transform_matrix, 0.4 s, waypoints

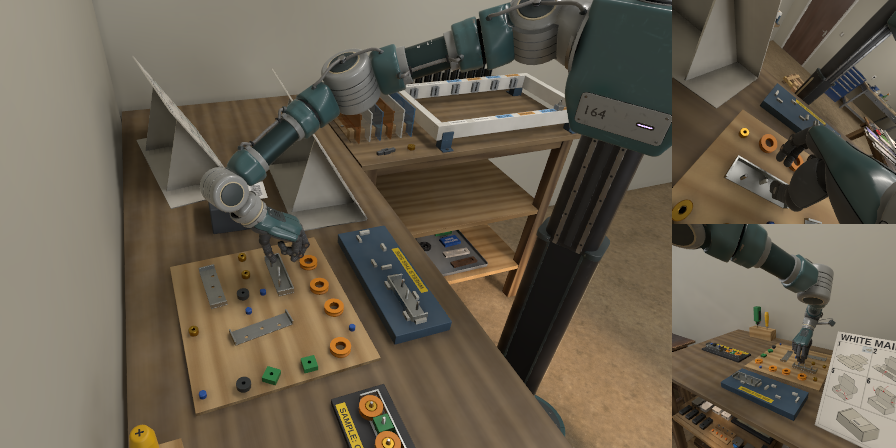R 418 -450 71, -1 2 -100, -85 53 1, 27, tips 15 26 124, 23 68 125, 7 68 126, -10 40 66, -22 39 59. Base. Camera 968 118 754, -63 -49 -60, -64 77 4
matrix: -0.532 -0.847 -0.007 0.418 -0.847 0.532 0.016 -0.450 -0.010 0.015 -1.000 0.071; gripper: 0.027; thumb: 0.015 0.026 0.124; index: 0.023 0.068 0.125; middle: 0.007 0.068 0.126; ring: -0.010 0.040 0.066; little: -0.022 0.039 0.059
base: 0.000 0.000 0.000

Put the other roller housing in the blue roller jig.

matrix: -0.487 -0.873 -0.009 0.419 -0.874 0.487 0.005 -0.455 0.000 0.010 -1.000 0.066; little: -0.021 0.039 0.059
